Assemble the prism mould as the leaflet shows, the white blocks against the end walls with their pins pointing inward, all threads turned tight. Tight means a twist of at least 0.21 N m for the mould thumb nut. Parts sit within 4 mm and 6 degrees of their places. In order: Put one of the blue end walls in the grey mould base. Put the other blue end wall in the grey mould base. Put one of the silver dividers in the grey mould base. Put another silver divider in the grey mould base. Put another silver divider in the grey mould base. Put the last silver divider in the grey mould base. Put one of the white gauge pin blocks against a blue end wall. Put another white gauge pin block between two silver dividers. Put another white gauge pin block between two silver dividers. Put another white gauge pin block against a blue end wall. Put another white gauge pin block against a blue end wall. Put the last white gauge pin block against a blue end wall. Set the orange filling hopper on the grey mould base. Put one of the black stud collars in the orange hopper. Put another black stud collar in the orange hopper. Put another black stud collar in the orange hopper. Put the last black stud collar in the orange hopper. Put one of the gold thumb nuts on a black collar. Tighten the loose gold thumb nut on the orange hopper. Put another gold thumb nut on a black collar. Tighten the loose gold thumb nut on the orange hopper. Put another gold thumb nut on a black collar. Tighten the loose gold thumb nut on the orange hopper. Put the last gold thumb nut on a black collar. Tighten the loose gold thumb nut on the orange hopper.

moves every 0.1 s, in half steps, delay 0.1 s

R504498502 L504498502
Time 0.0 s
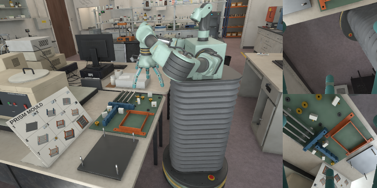C526 R505586542500600500499500400142t500418647i571541647m429541647e506546609 L505585460500600500501500600142t500582647i571459647m429459647e533545399

B500500497
B499502490
B498504480
B497505470
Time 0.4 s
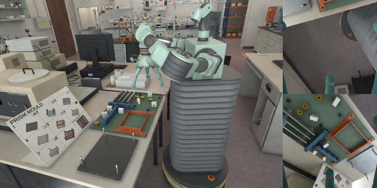C526 R506586543500600500497500400142t500418647i571541647m429541647e507546610 L504585462500600500503500600142t500582647i571459647m429459647e532545400

B496507460
B496509451
B495510442
B495511435
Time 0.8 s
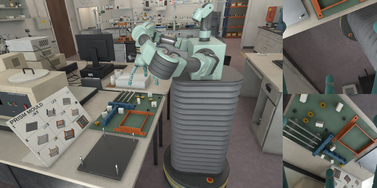C526 R511586551500600500485500401142t500418647i571541647m429541647e518546616 L498585470500600500515500599142t500582647i571459647m429459647e520545405

B494513429
B494514424
B493514420
B493514418
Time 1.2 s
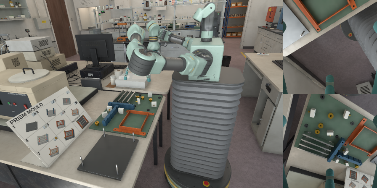C526 R520586564500600500464500407142t500418647i571541647m429541647e541546625 L492585487500600500535500594142t500582647i571459647m429459647e500545418

B493515416
B493515416
R502498501 B493515418
B493514421
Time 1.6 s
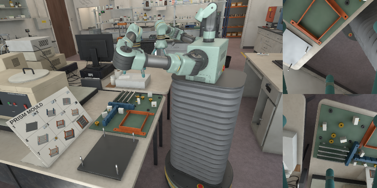C526 R535586575500600500443500418142t500418647i571541647m429541647e570546630 L489585508500600500557500582142t500582647i571459647m429459647e480545439

B494513424
B494512429
B495511436
B495510444
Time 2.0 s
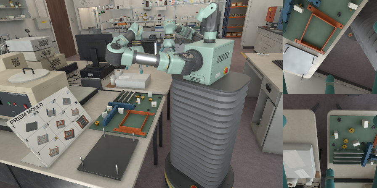C526 R550586582500600500426500432142t500418647i571541647m429541647e597546628 L491585526500600500573500568142t500582647i571459647m429459647e467545461

B496509452
B496507461
L503496499 B497505470
B498503481
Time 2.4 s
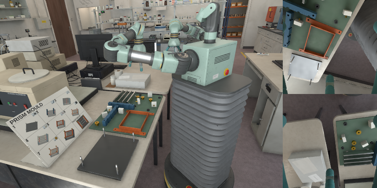C526 R560586584500600500418500443142t500418647i571541647m429541647e614546623 L493585537500600500582500558142t500582647i571459647m429459647e461545478

B499502491
hold
hold
R515496501500504500500 L487506491500506500500t500497500i498501500m502501500
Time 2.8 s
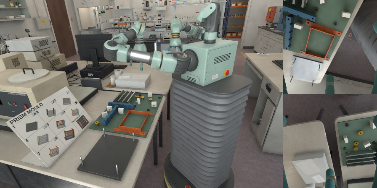C526 R562586585500600500417500445142t500418647i571541647m429541647e618546622 L494585539500600500583500555142t500582647i571459647m429459647e460545482

R529494504500510500500 L471518483500514500500t500489500i490506500m510506500
R550492508500518500500 L444546469500524500500t500488500i490506500m510506500
R566490511500524500500 L426570460500532500500t500490500i490506500m510506500
R584490516500532500500 L411592454500536500500t500493500i491505500m509505500
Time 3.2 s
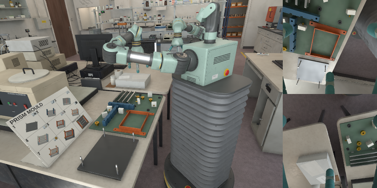C526 R567585586500600500413500451142t500418647i571541647m429541647e621546623 L488590536500600500588500547126t500571647i562465647m439465647e459547476

R596488518500536500500 L406600452502538501500t500494500i490506500m510505500
R604488520500538500500 L404604451501540503500t500495500i490505500m510505500
R608486522500540500500 L404606451501540503500t500494500i490505500m509506500
R608486522500540500500 L404606451499540502500t500493500i490506500m510506500
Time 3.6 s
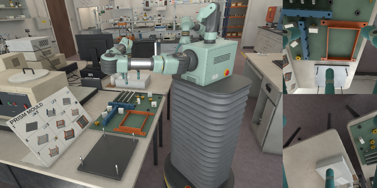C526 R583583589500600500405500470142t500418647i571541647m429541647e637548625 L471608528500600500597500526104t500563647i550471647m450470647e459556461

R606486521500540500500 L403606452500540500500t500492500i490506500m510506500
R607486519501540498500 L403606452500540500500t500492500i490506500m510506500
R604486520501540498500 L406604452502540501500t500492500i490506500m510506500
R599488517499536497500 L409602453501538503500t500492500i490506500m510506500
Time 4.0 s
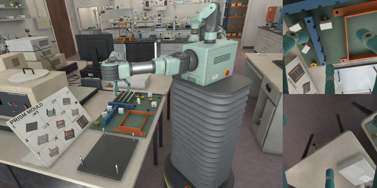C526 R602581593500600500400500495142t500418647i571541647m429541647e657549623 L453627519501600500600499502080t500554647i539477647m461477647e460564450

R590490517498534499500 L413596455501536503500t500492500i489506500m511506500
R576492514500528500500 L422590460501532503500t500489500i489506500m511506500
R563492512500524500500 L431580464502528501500t500488500i495503500m505503500
R546492508500516500500 L448562474502522501500t500488500i495503500m505503500
